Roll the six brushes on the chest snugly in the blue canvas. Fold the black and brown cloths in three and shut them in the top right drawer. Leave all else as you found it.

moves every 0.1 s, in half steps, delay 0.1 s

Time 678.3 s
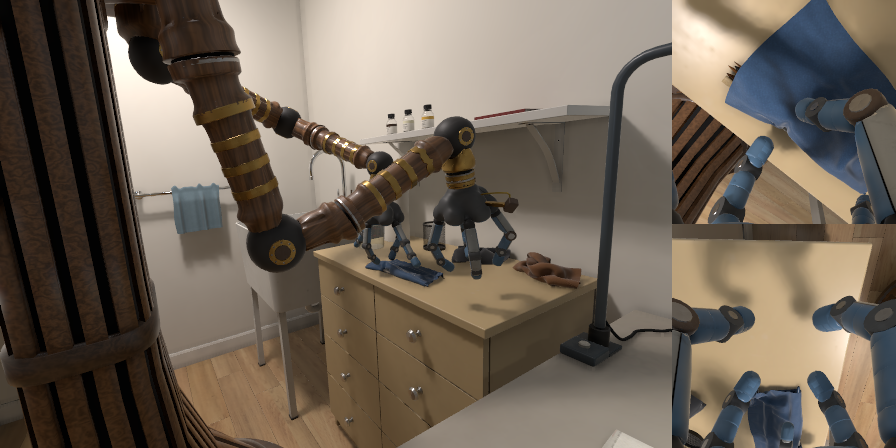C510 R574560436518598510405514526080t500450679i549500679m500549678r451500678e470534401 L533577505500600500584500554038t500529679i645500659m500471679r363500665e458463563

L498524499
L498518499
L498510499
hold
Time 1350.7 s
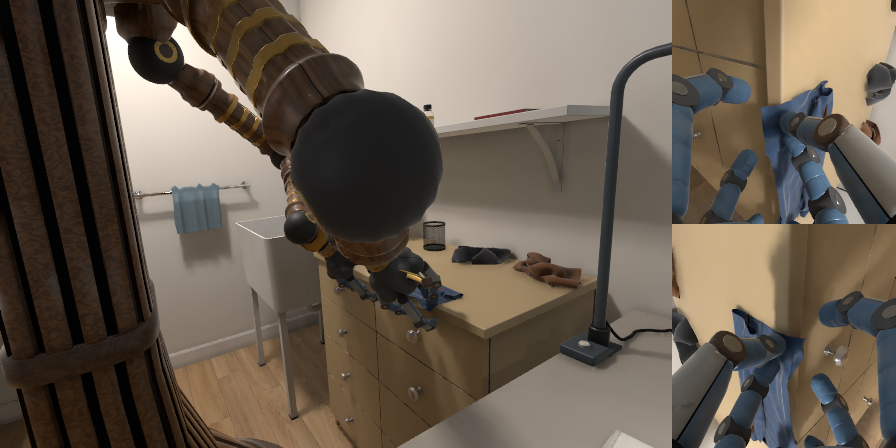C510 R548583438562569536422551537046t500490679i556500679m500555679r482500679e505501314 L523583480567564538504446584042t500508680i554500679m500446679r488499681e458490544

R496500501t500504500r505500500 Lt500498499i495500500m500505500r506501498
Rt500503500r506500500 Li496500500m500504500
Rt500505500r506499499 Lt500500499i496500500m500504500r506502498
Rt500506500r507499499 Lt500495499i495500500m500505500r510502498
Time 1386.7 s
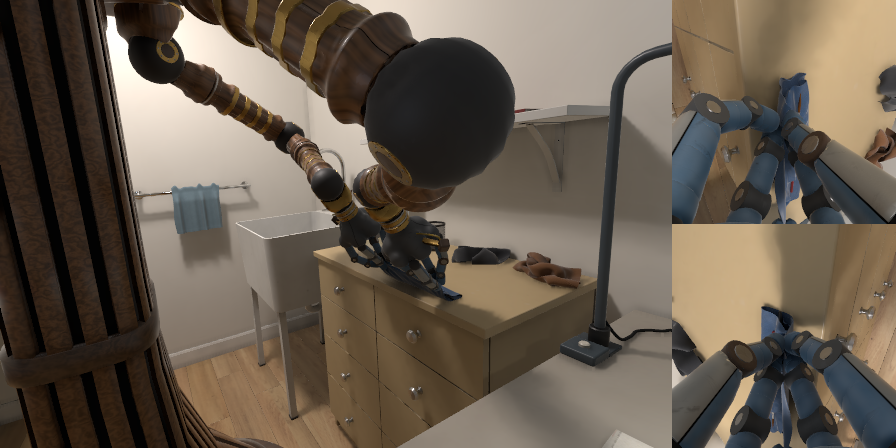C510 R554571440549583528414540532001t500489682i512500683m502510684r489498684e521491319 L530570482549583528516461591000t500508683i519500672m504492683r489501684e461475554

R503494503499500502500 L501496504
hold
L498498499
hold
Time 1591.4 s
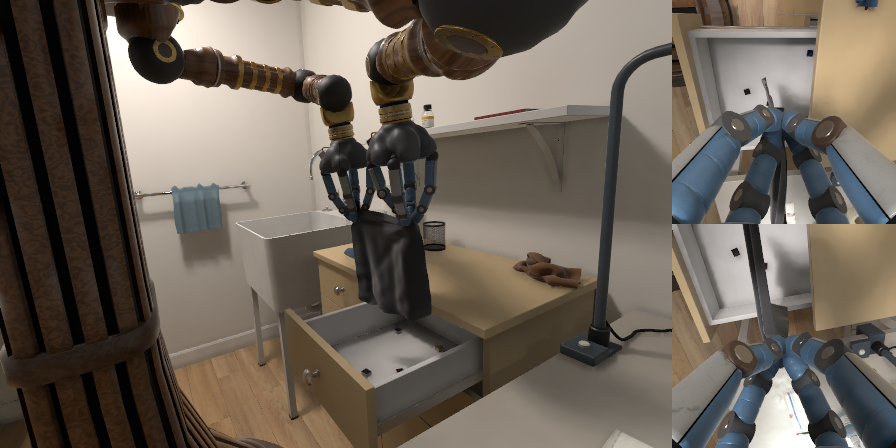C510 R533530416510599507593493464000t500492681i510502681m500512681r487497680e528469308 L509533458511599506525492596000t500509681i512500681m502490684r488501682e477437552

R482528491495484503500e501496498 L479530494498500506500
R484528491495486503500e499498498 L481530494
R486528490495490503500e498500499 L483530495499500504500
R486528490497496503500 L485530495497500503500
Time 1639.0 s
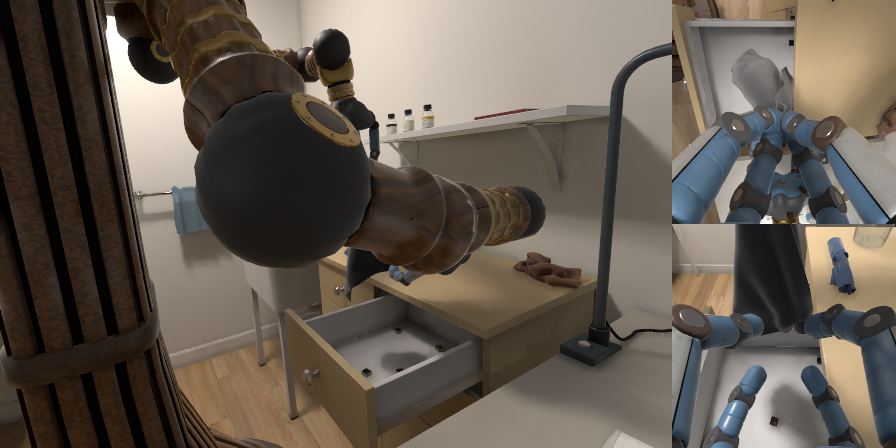C510 R535552430454541579576565510060t500460679i540500679m500540679r461500679e492501305 L515509455517598512525484596000t500509681i512499681m503490684r488502682e482420546

R502496494e504498501
R499498498e504500501
Re504500501
hold
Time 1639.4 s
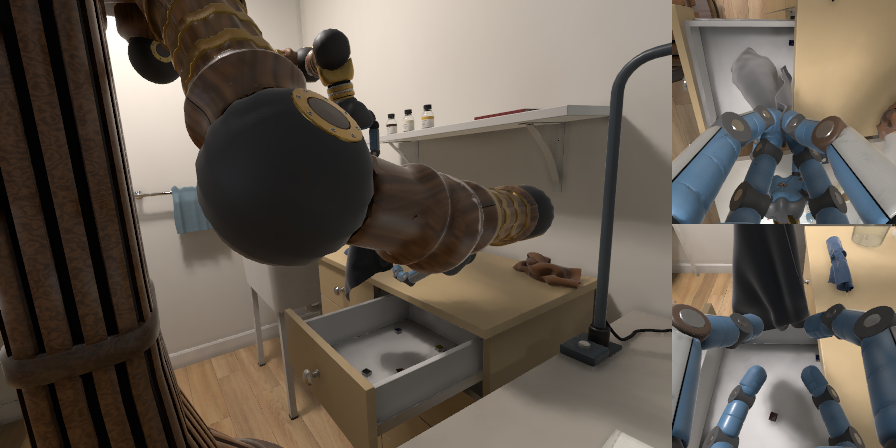C510 R536551430454541579576565510060t500460679i540500679m500540679r461500679e492501305 L515509455517598512525484596000t500509681i512499681m503490684r488502682e482420546

hold
hold
hold
hold
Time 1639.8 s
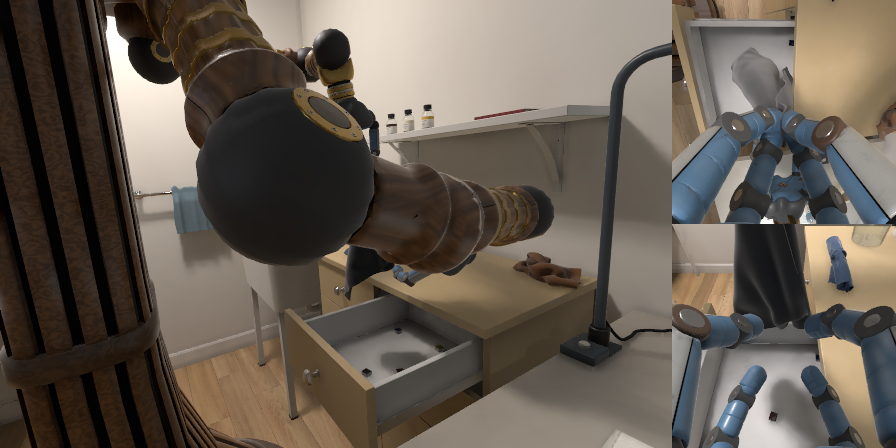C510 R536551430454541579576565510060t500460679i540500679m500540679r461500679e492501305 L515509455517598512525484596000t500509681i512499681m503490684r488502682e482420546

hold
hold
hold
hold
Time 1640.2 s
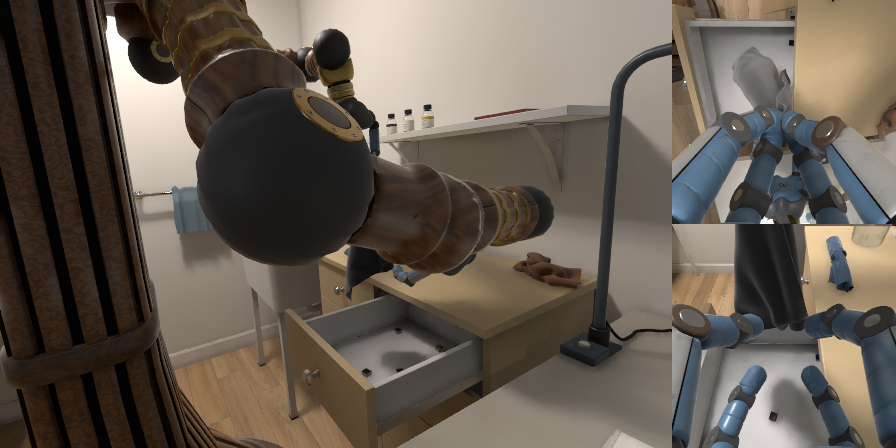C510 R536551430454541579576565510060t500460679i540500679m500540679r461500679e492501305 L515509455517598512525484596000t500509681i512499681m503490684r488502682e482420546

hold
hold
hold
hold
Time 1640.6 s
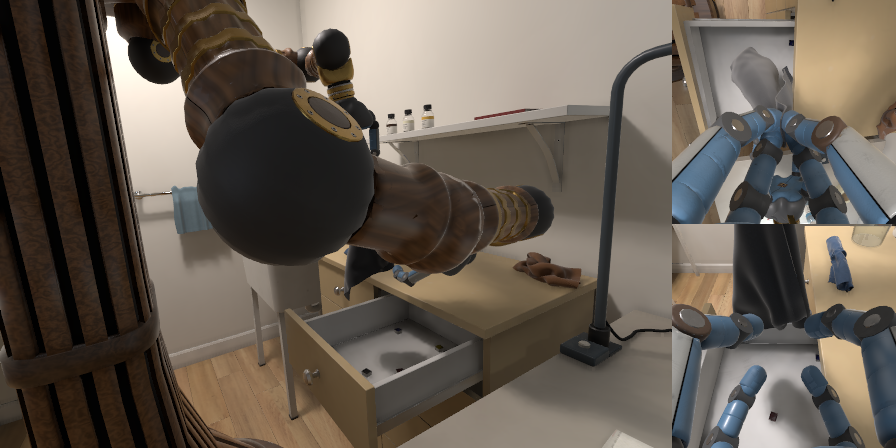C510 R536551430454541579576565510060t500460679i540500679m500540679r461500679e492501305 L515509455517598512525484596000t500509681i512499681m503490684r488502682e482420546

hold
hold
hold
hold
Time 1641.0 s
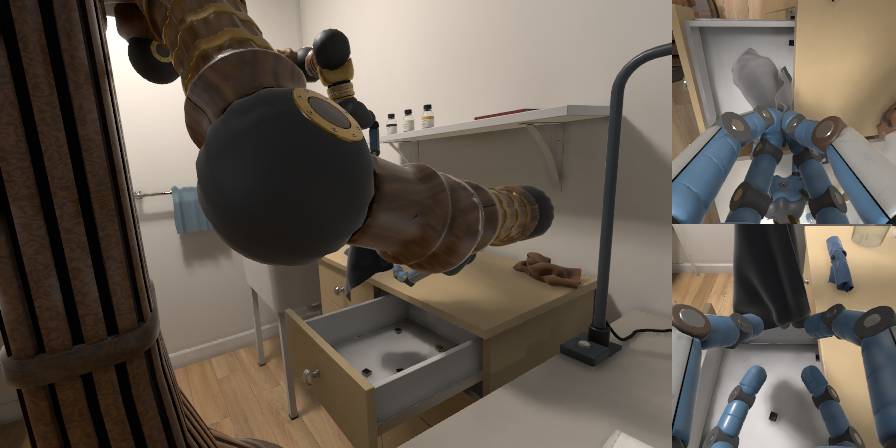C510 R536551430454541579576565510060t500460679i540500679m500540679r461500679e492501305 L515509455517598512525484596000t500509681i512499681m503490684r488502682e482420546

hold
hold
hold
hold
hold
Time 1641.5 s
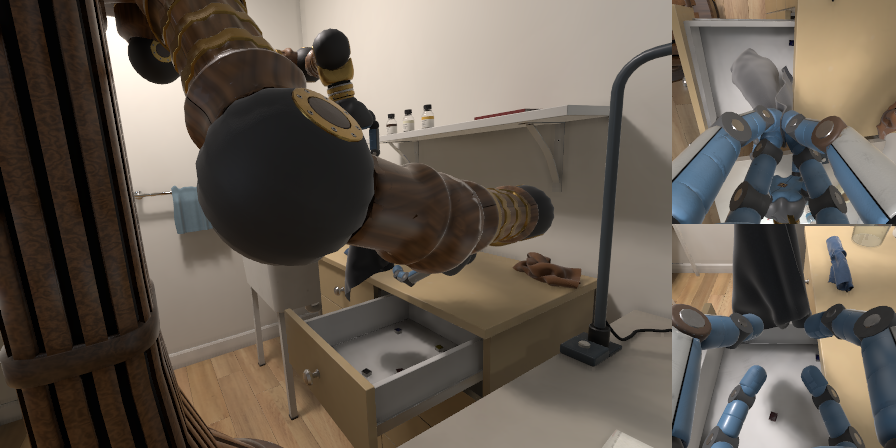C510 R536551430454541579576565510060t500460679i540500679m500540679r461500679e492501305 L515509455517598512525484596000t500509681i512499681m503490684r488502682e482420546

hold
hold
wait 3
L498498501500504500500
L498498501500506500500
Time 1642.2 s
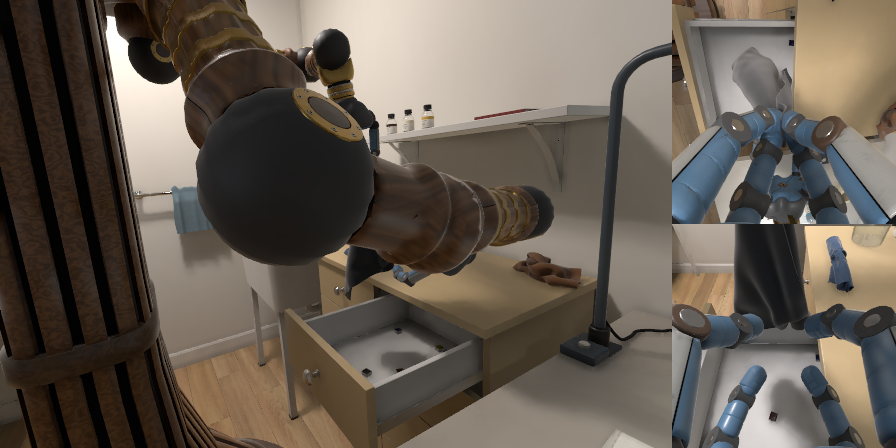C510 R536551430454541579576565510060t500460679i540500679m500540679r461500679e492501305 L515509455517598512526484595000t500509681i512499681m503490684r488502682e482420546

L496498501502510501500e501494498
L496498499502514501500
L498498499501518502500
L498498501501520502500
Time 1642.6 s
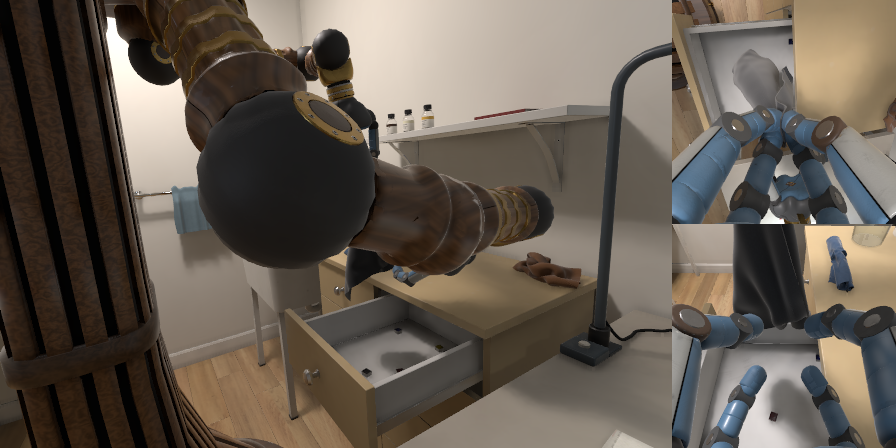C510 R536551430454541579576565510060t500460679i540500679m500540679r461500679e492502305 L515509454517598511537483591000t500509681i512499681m503490684r488502682e482419546

L497500503501522502500
L498498501503524503500e500490500
L498498501503524503500
L496498499503526503500
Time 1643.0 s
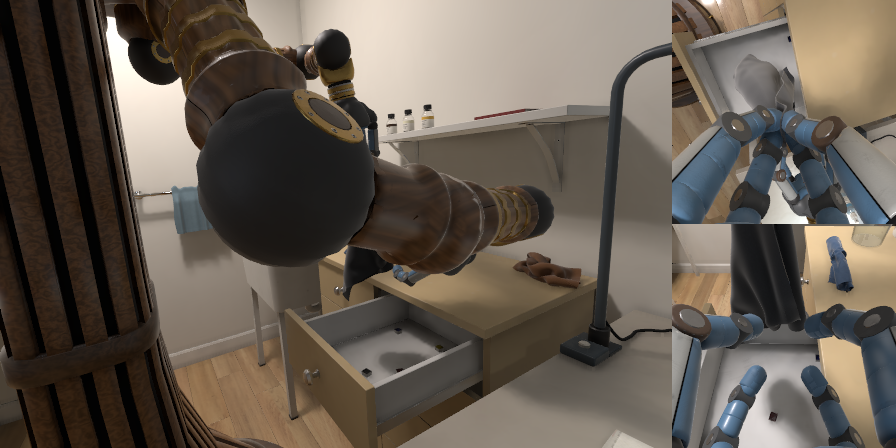C510 R536551430454541579576565510060t500460679i540500679m500540679r461500679e492501305 L515509455517598510554482583000t500509681i512499681m503490684r488502682e481417546

L496500501503526503500
L496498501503526503500
L498498501501526504500
L498498501501526504500e498492501
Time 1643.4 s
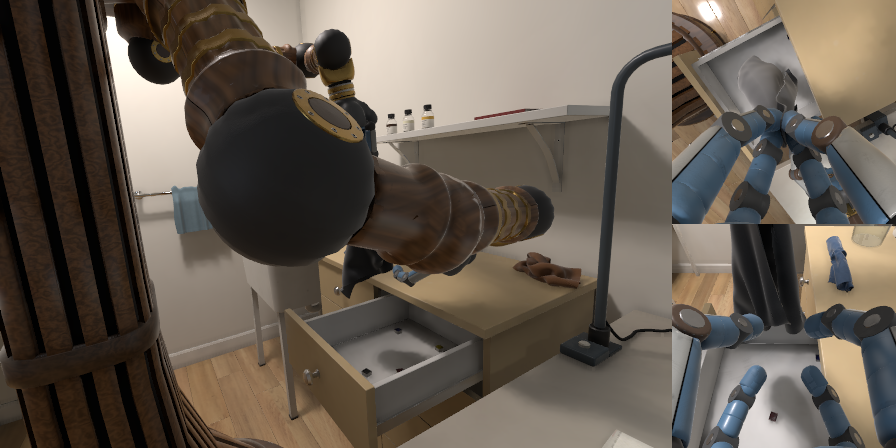C510 R536551430454541579576565510060t500460679i540500679m500540679r461500679e492501305 L515509454516598509568483571000t500509681i512499681m503490684r488502682e481417547

L498498501503526503500
L496498501503526503500
L496498501503526503500
L498498501503526503500
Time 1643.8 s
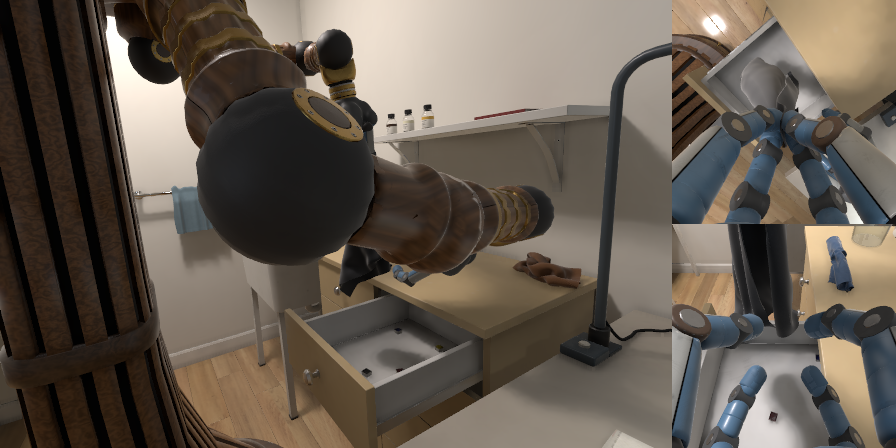C510 R536551430454541579576565510060t500460679i540500679m500540679r461500679e492501305 L515509455515599508581483556000t500509681i512499681m503490684r488502682e481415547

L498498501501526502500
L498498501501526502500
L498498501503526503500
L498500499503524503500e504492495
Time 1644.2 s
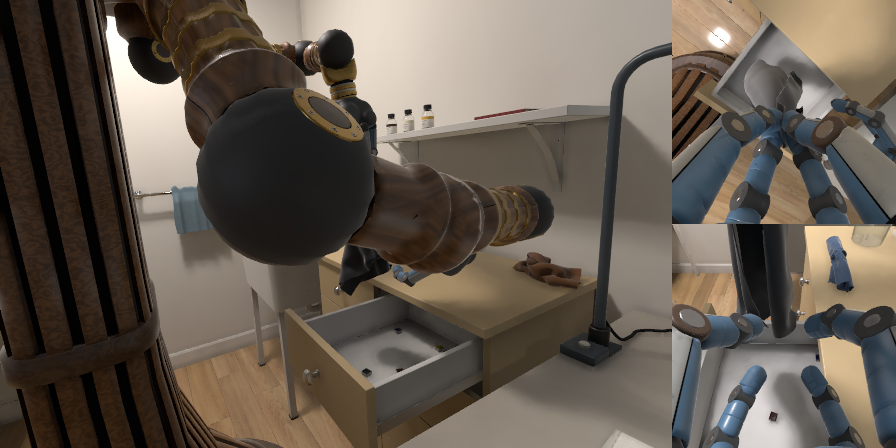C510 R536551430454541579576565510060t500460679i540500679m500540679r461500679e492501305 L515509455514599507591484538000t500509681i512499681m503490684r488502682e480414547

L496500499501522502500
L496498501501520502500
L495500503501518502500
L498498501501514502500
